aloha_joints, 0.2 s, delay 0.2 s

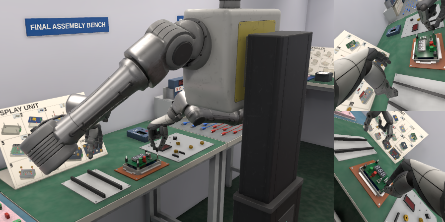R joints 12 30 -70 130 -12 -82 57, 389 -40 885, 5 2 -100, 93 37 5, 0, tips 17 39 134, 17 59 136, 7 48 68, -11 47 60. L joints 20 52 -47 125 41 -57 13, 506 180 909, 0 0 -100, -64 77 0, 84, tips 11 -1 133, 26 -101 135, 7 -101 135, -11 -43 71. Torso joints 846. Base. Camera -497 898 1418, 64 -72 -28, -75 -66 0
[0.349, 0.910, -0.822, 2.183, 0.711, -0.992, 0.232, 0.81, 0.011, -0.001, 0.133, 0.026, -0.101, 0.135, 0.007, -0.101, 0.135, -0.011, -0.043, 0.071, 0.214, 0.531, -1.222, 2.272, -0.210, -1.428, 0.997, 0.00, 0.017, 0.039, 0.134, 0.017, 0.059, 0.136, 0.007, 0.048, 0.068, -0.011, 0.047, 0.060, 0.846, 0.000, 0.000, 0.000]

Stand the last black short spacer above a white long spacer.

[0.349, 0.910, -0.822, 2.183, 0.711, -0.992, 0.232, 0.81, 0.011, -0.001, 0.133, 0.026, -0.101, 0.135, 0.007, -0.101, 0.135, -0.011, -0.043, 0.072, 0.209, 0.533, -1.223, 2.262, -0.215, -1.415, 0.999, 0.00, 0.017, 0.046, 0.131, 0.018, 0.051, 0.133, 0.007, 0.048, 0.068, -0.011, 0.047, 0.060, 0.846, 0.000, 0.000, 0.000]
